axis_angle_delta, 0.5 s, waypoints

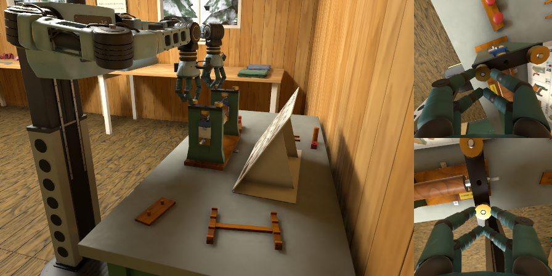R 433 53 244, 0 0 -100, -15 -99 0, 20, tips 19 -17 131, 19 19 131, -19 5 127, -19 -6 127. L 444 332 244, 0 0 -100, 94 -33 0, 20, tips 19 18 130, 19 -18 131, -19 -5 127, -19 6 127. Base. Camera 778 -890 481, -26 90 -36, 96 28 1

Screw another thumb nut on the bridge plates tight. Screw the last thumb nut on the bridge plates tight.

right position: 1.6 1.6 0.0; rotation: 0.01 0.00 -1.00 75.8; gripper: 0.5; thumb: 0.0 1.7 -0.7; index: 0.0 -2.5 -1.1; middle: 0.0 -1.3 -0.7; ring: 0.0 1.2 -0.6
left position: -1.3 2.0 0.0; rotation: 0.00 0.00 -1.00 76.4; gripper: 0.5; thumb: 0.0 -1.6 -0.6; index: 0.0 2.3 -1.1; middle: 0.0 1.2 -0.6; ring: 0.0 -1.2 -0.7
base: 0.0 0.0 0.0
